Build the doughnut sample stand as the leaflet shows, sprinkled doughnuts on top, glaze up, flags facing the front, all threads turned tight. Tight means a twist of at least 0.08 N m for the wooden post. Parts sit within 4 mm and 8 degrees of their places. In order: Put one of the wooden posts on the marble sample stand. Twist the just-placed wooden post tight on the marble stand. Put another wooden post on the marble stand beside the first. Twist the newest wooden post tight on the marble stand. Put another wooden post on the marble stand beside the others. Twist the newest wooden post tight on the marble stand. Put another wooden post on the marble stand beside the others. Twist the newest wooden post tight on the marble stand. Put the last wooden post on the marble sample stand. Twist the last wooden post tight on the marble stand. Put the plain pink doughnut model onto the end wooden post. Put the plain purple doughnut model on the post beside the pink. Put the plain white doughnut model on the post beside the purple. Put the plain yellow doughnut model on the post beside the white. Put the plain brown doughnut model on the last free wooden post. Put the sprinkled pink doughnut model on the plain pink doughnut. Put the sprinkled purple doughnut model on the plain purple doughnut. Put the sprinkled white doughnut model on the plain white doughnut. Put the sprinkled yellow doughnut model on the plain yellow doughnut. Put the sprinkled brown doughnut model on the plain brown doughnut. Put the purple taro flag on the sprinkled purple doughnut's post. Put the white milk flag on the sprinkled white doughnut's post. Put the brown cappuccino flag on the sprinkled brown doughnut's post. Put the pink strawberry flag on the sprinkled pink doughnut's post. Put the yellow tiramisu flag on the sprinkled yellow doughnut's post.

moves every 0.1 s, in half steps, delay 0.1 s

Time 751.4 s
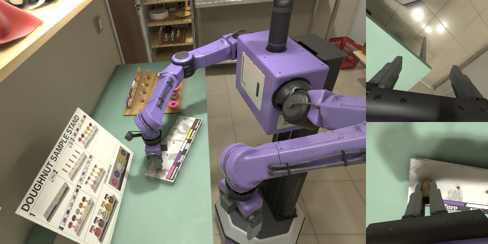C541 R458684400500600500511500599015e486623479 L520657328500600500552500414094e602583331

R500504502500652500500
R500504502500652500500e502476498
R500504502500652500500
R500504502500652500500
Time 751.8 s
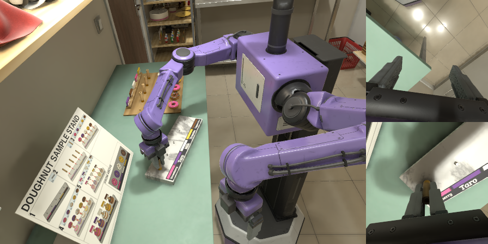C541 R458684400500600500580500560015e486618478 L520657328500600500552500414094e602584331

R500504502500652500500e505474495
R500504502500652500500
R500504502500652500500e505478497
R500504502500652500500
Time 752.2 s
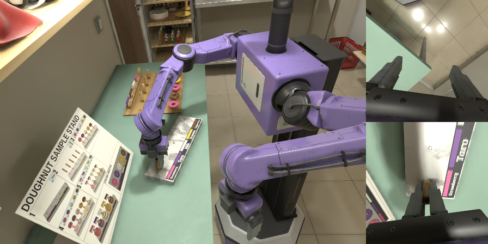C541 R458684400500600500598500482015e487614477 L520657328500600500552500414094e602584331

R500504502500652500500
R500504502500652500500e510472490
R502504502500652500500
R502504502500652500500e510476492
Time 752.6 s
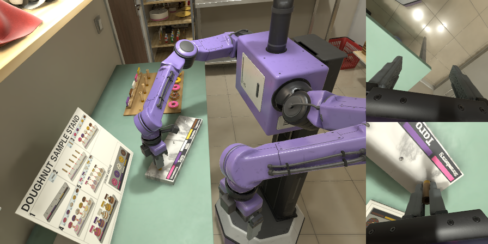C541 R458684400500600500553500415015e488610476 L520657328500600500552500414094e602584331

R502504502500652500500
R502504502500652500500
R502504502500652500500e515474484
R502504502500652500500
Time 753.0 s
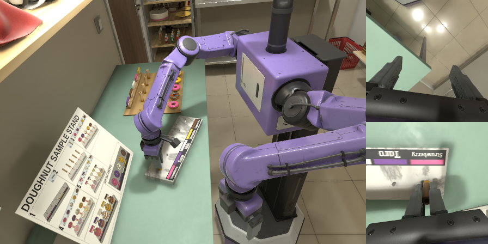C541 R458684400500600500474500403015e490605474 L520657328500600500552500414094e602584331

R502504502500644500500
R502504502500606500500
hold
hold
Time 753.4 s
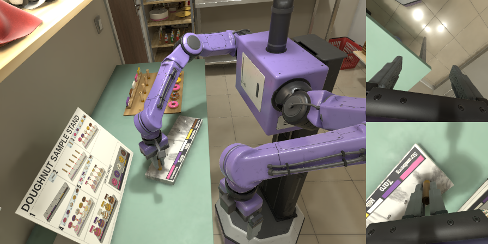C541 R458684400500600500417500444015e493601471 L520657328500600500552500414094e602583331

hold
R500502500500502500500
hold
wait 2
R502504500500500500510
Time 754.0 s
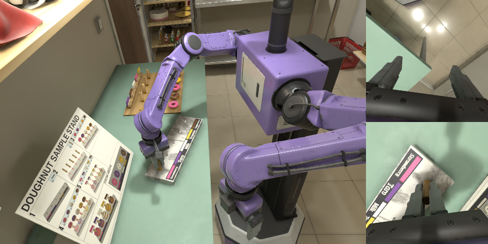C541 R458684400500600500414500449015e494601470 L520657328500600500552500414094e602583331

R502504500500500500508
hold
hold
R500498502500476500500
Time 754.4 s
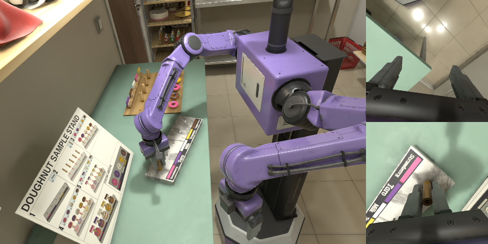C541 R458685400500600500414500449023e494601470 L520657328500600500552500414094e602583331

R500498502500430500500e489512513
R500498500500386500500
R498500500500360500500e480530519
R498500500500350500500
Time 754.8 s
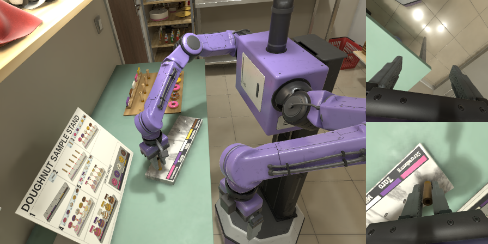C541 R458684400500600500431500428023e492602472 L520657328500600500552500414094e602584331

R498500500500348500500
R500500500500348500500e485530516
R500500500500348500500
R500500500500348500500e486534511
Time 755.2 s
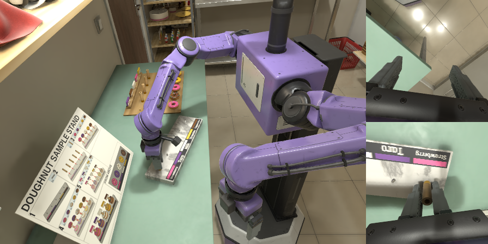C541 R458684400500600500506500400023e490607474 L520657328500600500552500414094e602584331

R500500500500346500500
R500500500500346502500e489534513
R500500500500346502500
R502500500500348500500
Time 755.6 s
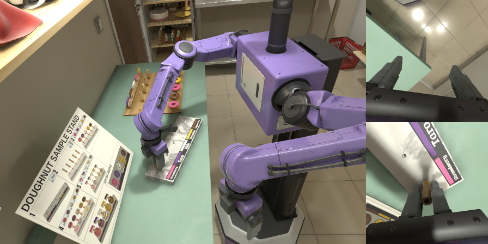C541 R458684400500600500578500438023e488611476 L520657328500600500552500414094e602584331

R500498500500348500500e494530510
R498500500500348500500
R500500500500346500500
R500500500500346502500e497528505 Le500502500
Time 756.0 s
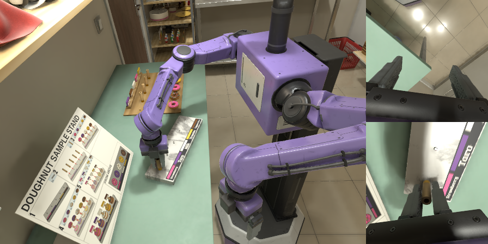C541 R458684400500600500599500516023e487616478 L520657328500600500552500414094e602583331

R500500500500346502500
R500500500500348502500e498528502
R500500500500348500500
R500500500500348500500e500530500
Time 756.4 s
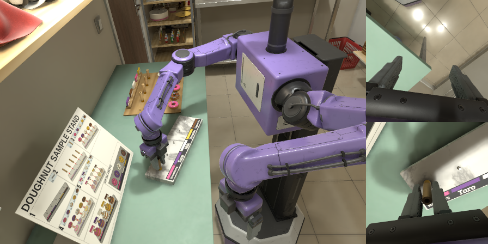C541 R458684400500600500554500584023e486620478 L520657328500600500552500414094e602584331

R500500500500346500500
R500500500500372500500
R498498500500416500500
hold
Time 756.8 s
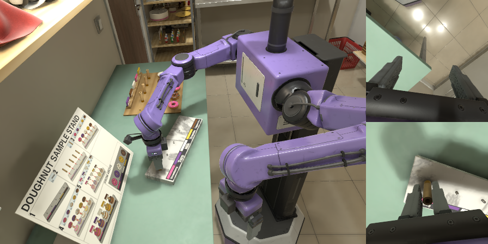C541 R458684400500600500475500597023e486624478 L520657328500600500552500414094e602583331

hold
R500500500500496500487
hold
hold
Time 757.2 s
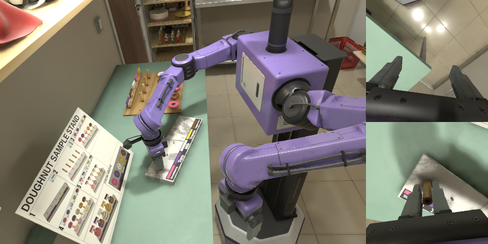C541 R458684400500600500458500591023e487625478 L520657328500600500552500414094e602583331

R502500500
R502500500500526500500e500502500
R502500500500570500494
R502500500500614500504e500488498
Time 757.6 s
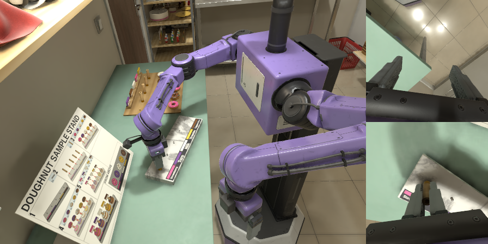C541 R457684400500600500463500593015e487625478 L520657328500600500552500414094e602583331

R502500500500640500500
R502500500500650500500
R502500500500652500500e500476498
R502500500500654500500
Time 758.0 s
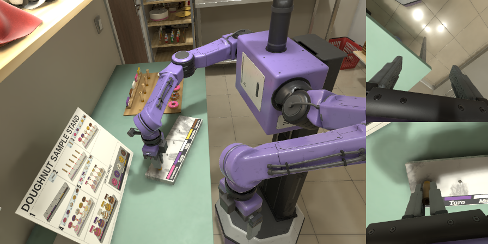C541 R457684400500600500535500594015e486622478 L520657328500600500552500414094e602583331

R502500498500654500500
R502500498500654500500e503476497
R502502498500654500500
R502502498500654500500
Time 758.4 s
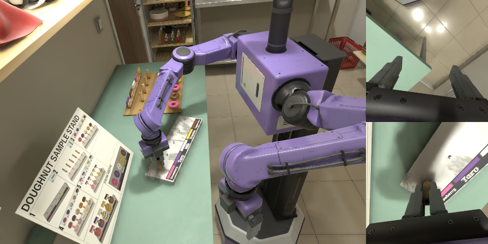C541 R458684400500600500593500537015e487617478 L520657328500600500552500414094e602584331

R502502498500652500500e506472490
R502502498500652500500
R500502498500652500500e508474490
R500502498500654500500
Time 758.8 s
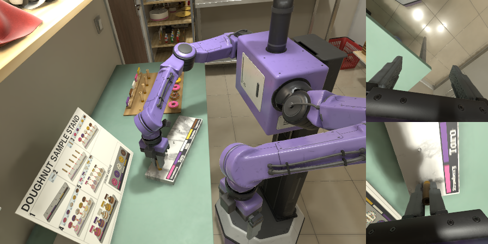C541 R458684400500600500590500456015e487613477 L520657328500600500552500414094e602584331

R500502498500654500500e510474490
R500502498500654500500
R500502498500654500500e511476487
R498502498500654500500
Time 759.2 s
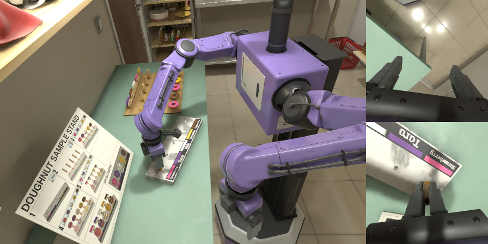C541 R458684400500600500527500404015e489609475 L520657328500600500552500414094e602584331

R498502498500654500500
R498502498500654500500e517474486
R498502498500652502500
R498502500500628502500
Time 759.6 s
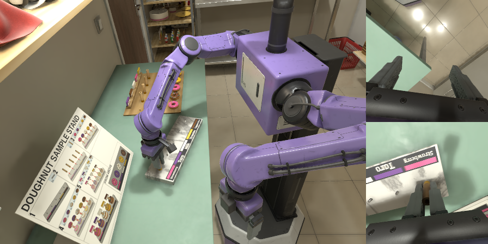C541 R458684400500600500446500416015e491604472 L520657328500600500552500414094e602584331

R498502500500584502500
hold
hold
R498502500500502500500
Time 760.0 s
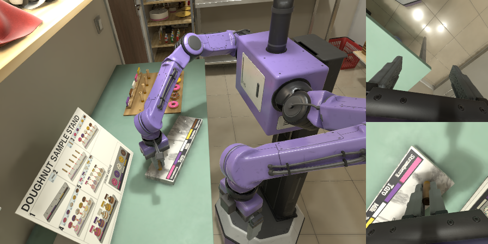C541 R458684400500600500414500449015e493601470 L520657328500600500552500414094e602584331

hold
hold
R500502500500500500510
R498502500500500500508
R500500500500492500500
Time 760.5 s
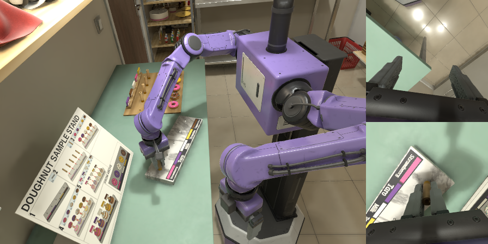C541 R458684400500600500414500449025e494601470 L520657328500600500552500414094e602584331

R500498500500452500500e492510510
R502498500500408500500
R500500500500370500500e482526520
R498500502500354500500
